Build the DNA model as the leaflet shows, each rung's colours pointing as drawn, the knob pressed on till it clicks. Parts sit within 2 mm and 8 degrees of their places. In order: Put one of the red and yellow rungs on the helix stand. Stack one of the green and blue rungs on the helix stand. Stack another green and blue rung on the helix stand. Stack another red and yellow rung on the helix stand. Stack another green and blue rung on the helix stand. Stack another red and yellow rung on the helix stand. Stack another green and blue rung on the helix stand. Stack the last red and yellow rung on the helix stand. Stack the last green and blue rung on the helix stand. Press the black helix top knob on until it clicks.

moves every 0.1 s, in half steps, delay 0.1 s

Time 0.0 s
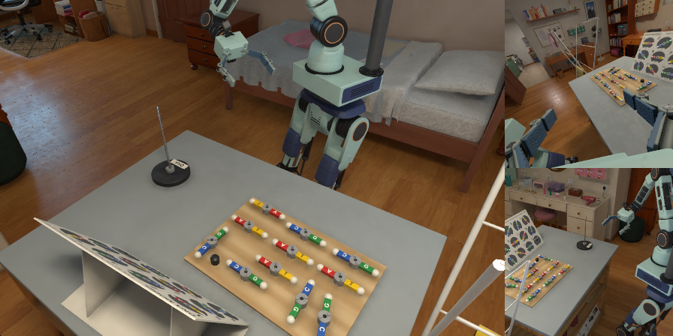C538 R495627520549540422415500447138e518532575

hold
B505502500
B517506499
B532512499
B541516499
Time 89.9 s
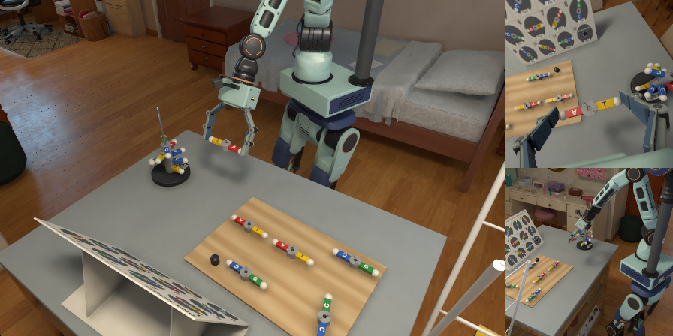C538 R472650465470587460421501561127e538525532

R427440551500498502500
R427442551
R425446552
R425454552
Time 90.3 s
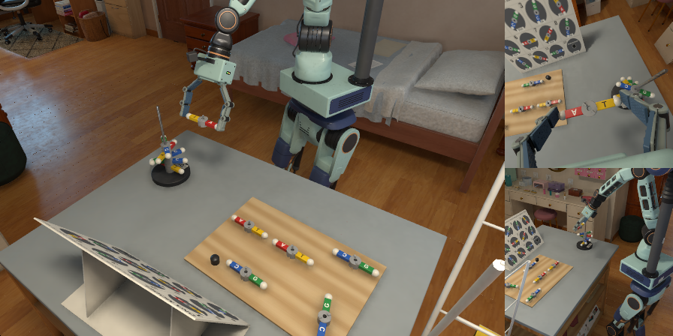C538 R455636476470586460420500560127e537523540

R427464549
R433476543500500500500
R443488537
R453496529
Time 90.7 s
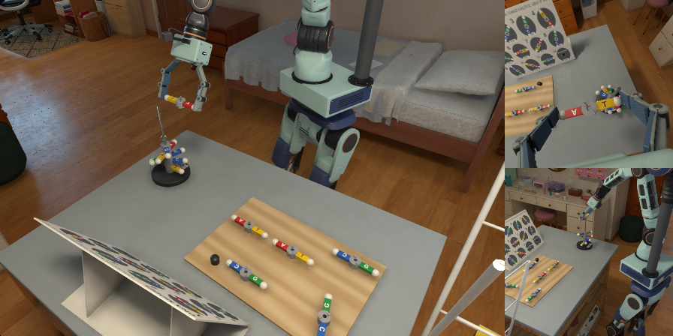C538 R437628488471587460420501560127e530524540

R462502523
R474504515500500502500
R488502506
hold
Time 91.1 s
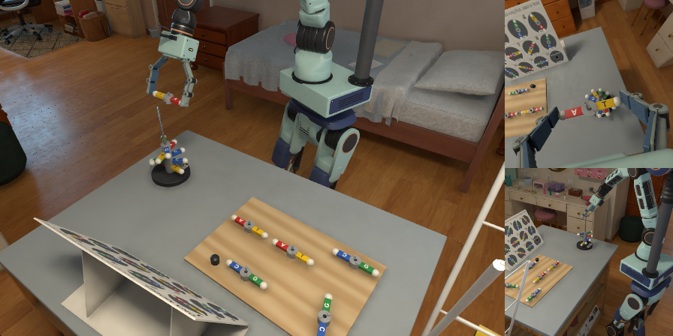C538 R430628492470587460420500560127e526526539

hold
hold
R486502498
R472502497
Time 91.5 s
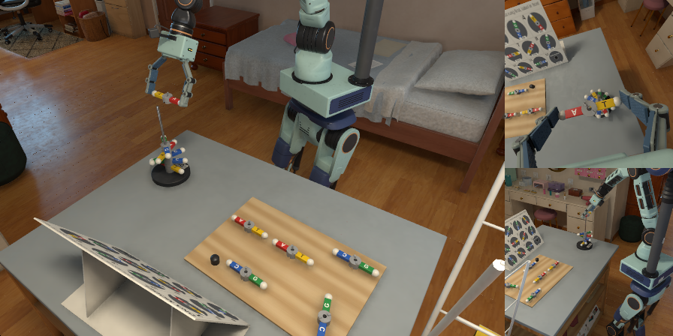C538 R430628492470586460420500560127e526526539

R466504497
R468504497
R478506498
R486506498
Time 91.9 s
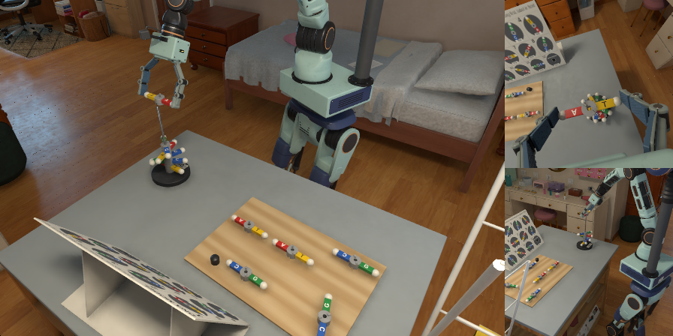C538 R423629491470587460420500560127e521528535

R494508498
R498510500
R500514500
R502516500
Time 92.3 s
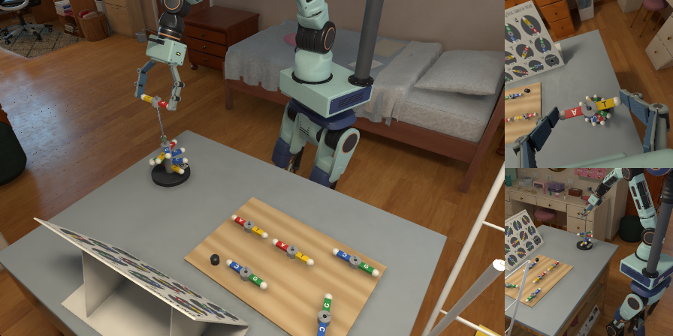C538 R422631491470586460420500560127e519530534

R502516500
R500514500
R500510500
hold
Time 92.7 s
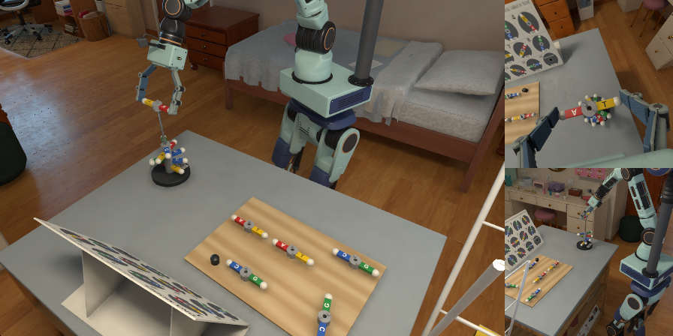C538 R422635491470586460420500560127e518530533

hold
R500518500
R500538500
R500554500
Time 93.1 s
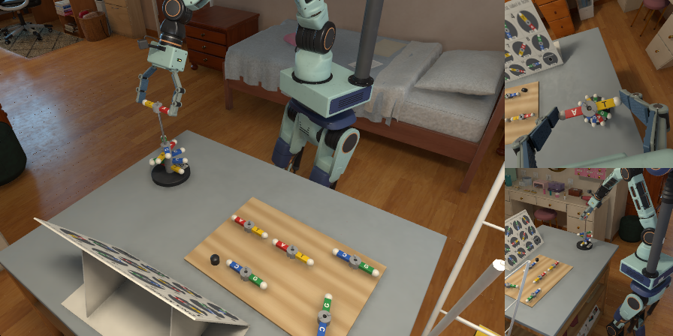C538 R422636491470586460420500560127e517531532

R500560500
R500560500
R500556500e476522484
R502552500
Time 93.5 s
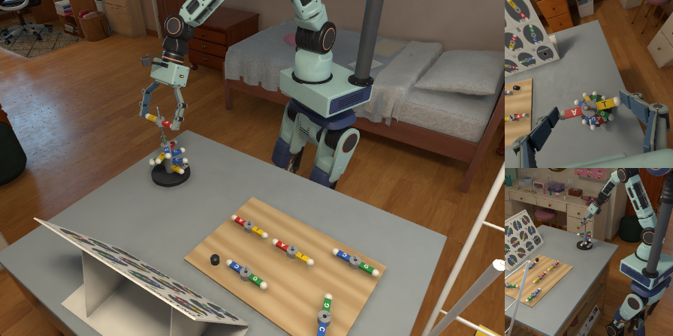C538 R422649491470587460420500560127e511534530

R500546500
R500540500
R500536500
R500532500
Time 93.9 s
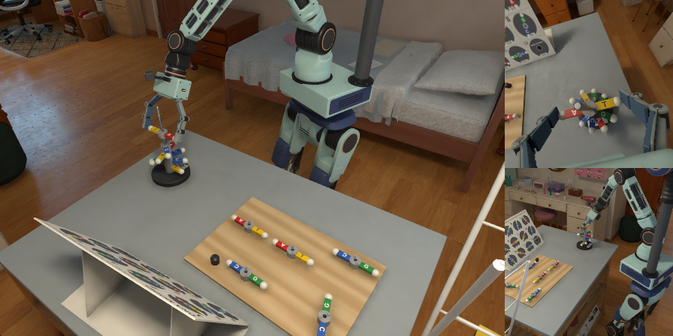C538 R422660491470587460420500560127e505540528

R500524500
R500518500
R500514500
hold
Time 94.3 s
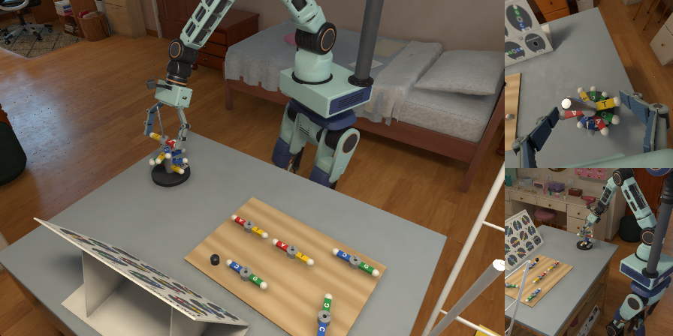C538 R422665491470587460420500560127e503541527

hold
hold
R500502498500498500511
hold
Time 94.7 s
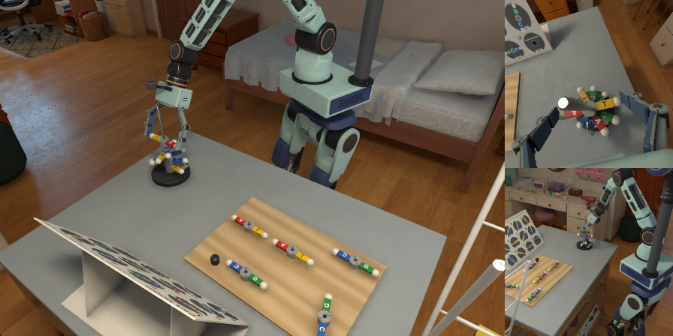C538 R422666491470587460420500560127e503541527

hold
R500500500
R502490502
R504472506
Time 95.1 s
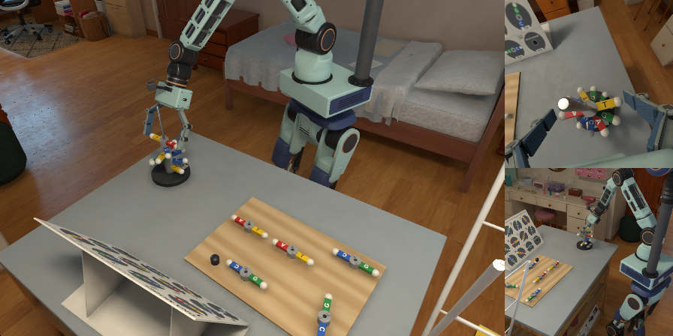C538 R422666491470587460420500560138e502542527

R518454508
R538446507502502498500
R560452505504502498500
R586468498506500496500
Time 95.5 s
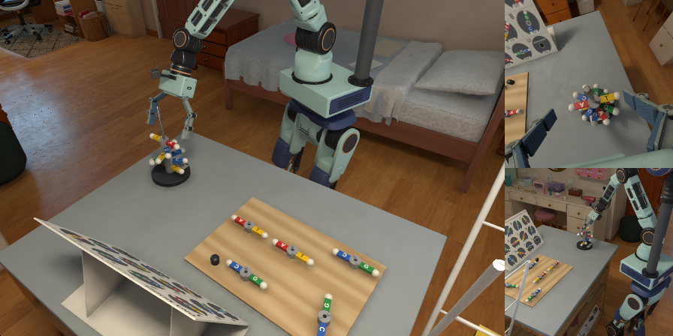C538 R427656492470587461420500560138e510536530

R602484496508500494500
R604492494510502492500
R606498490510502490500
R606504486512502490500
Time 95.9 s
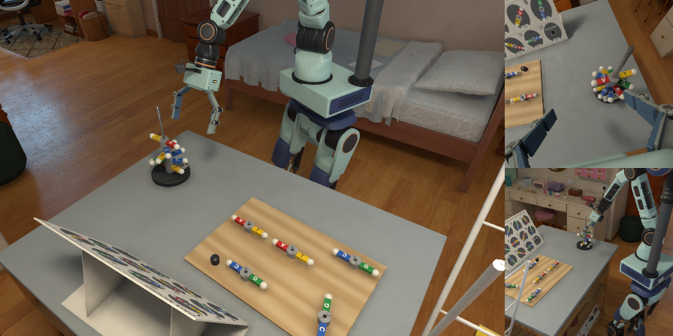C538 R449652492473590466421500561138e525527535

R604508478512502492500
R597514464508502492500
R591520450506502494500
R579524438
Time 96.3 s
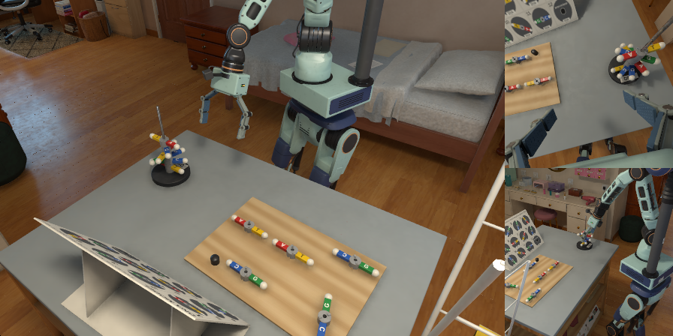C538 R472654485478593472422500562138e538524536

R567530427500500500500
R556534415496502502500
R544536411494502504500
R534538405490500506500
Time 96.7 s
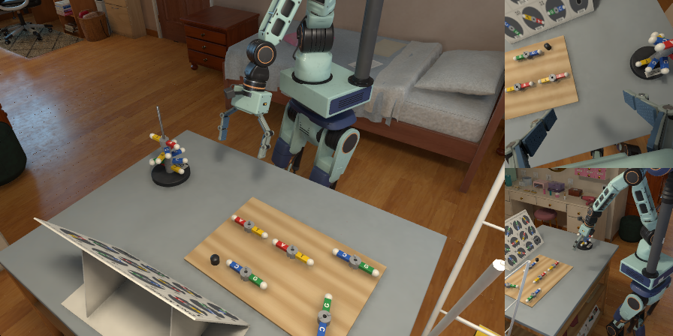C538 R486661469477593472423500563138e545528527

R526542405488500508500
R522542408488500508500
R522542412490500508500
R516540422490500506500
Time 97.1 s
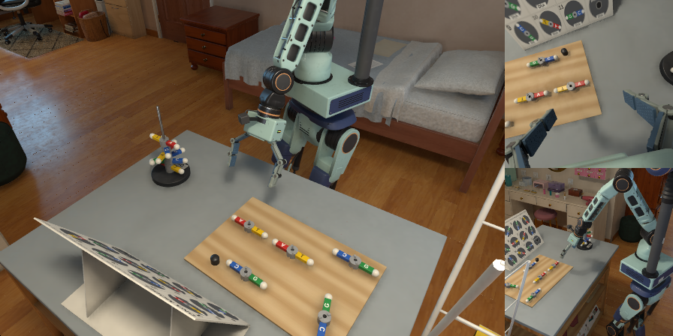C538 R493672447470589465423499564138e546538510

R511540432492500504500
R501536444494500504500
R499532456
R495528470
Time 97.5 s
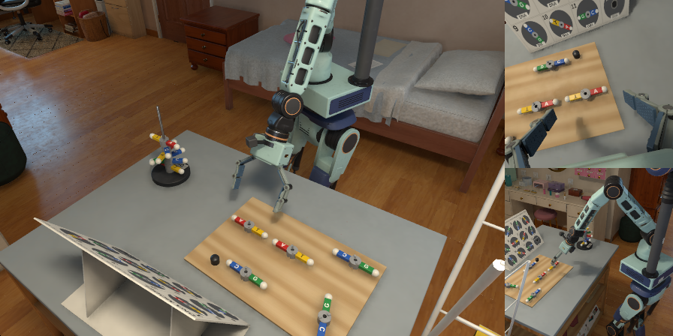C538 R495680435468587462423500564138e544544502

R494520484
hold
hold
hold
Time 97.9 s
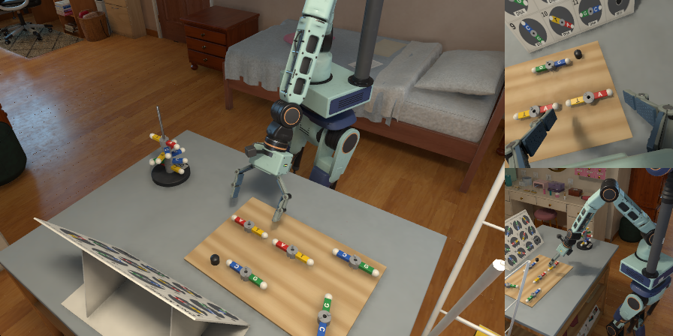C538 R494684432468587462423500564138e542549498

hold
R494514494
R490528488
R488534486500498500500
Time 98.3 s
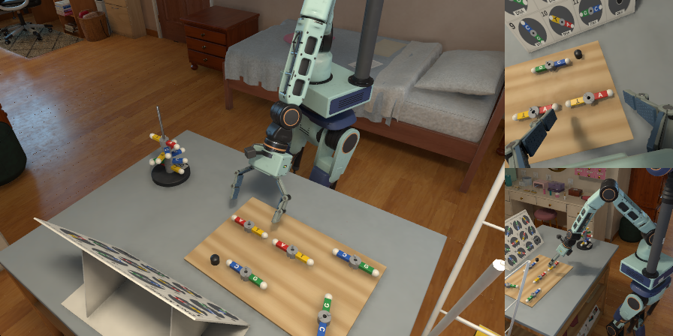C538 R493686431468587462423500564138e540549498

R490532486
R488526486
R490526488
R492520490
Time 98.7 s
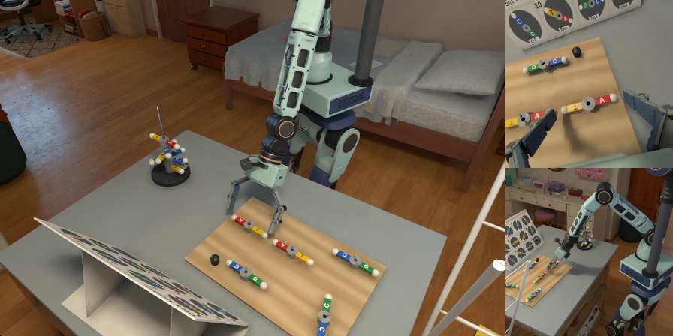C538 R490693428468587462423500564138e533556494

R494516494
R496514494
R496512494
hold
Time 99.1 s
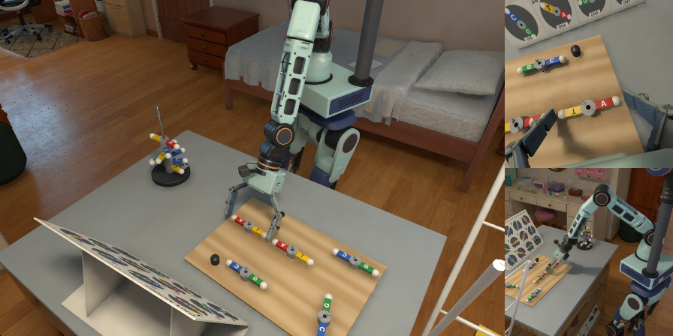C538 R489696427468587462423500564138e532558492

hold
R500500500500500500474
R500500500
hold
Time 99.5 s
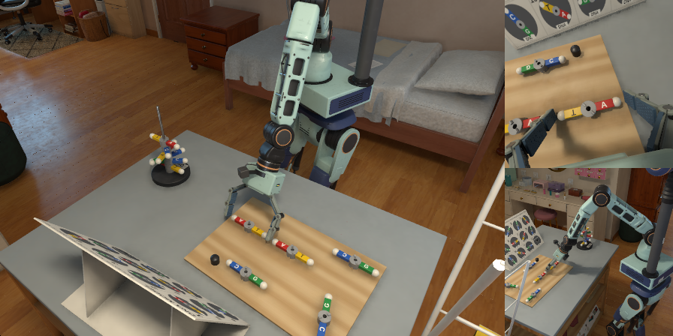C538 R489696426468587462423500564136e531559492

hold
hold
hold
R500498500
R500480500
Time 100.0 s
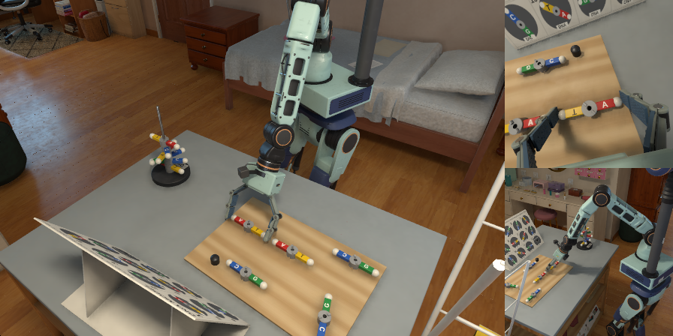C538 R489696426468587462423500564127e531559492

R500458500
R498434506500498500500
R492418512500496500500
R482408522500494500500
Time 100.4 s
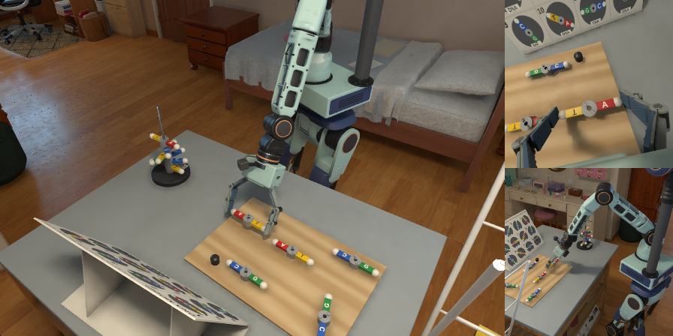C538 R489688427469587461422500563127e537553495

R475406535502490500500
R467410545502488500500
R461412549500486500500e481442572
R457416553500484500500e474446577
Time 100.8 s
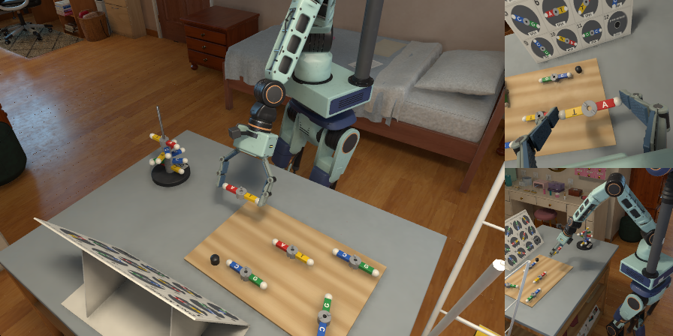C538 R484667433471586459418500557127e541540507

R457420555502482498500e477454574
R455422559502480498500
R453424561502476500500
R451428563500476500500
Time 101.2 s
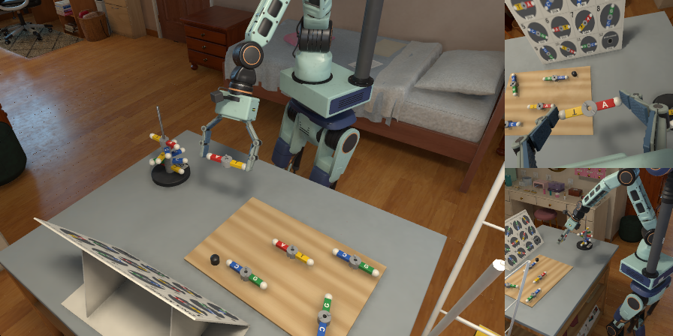C538 R473646447479587455410500543127e534528528

R447432565500476500500
R445440569502476498500
R441446573502476498500
R437456575500478500500
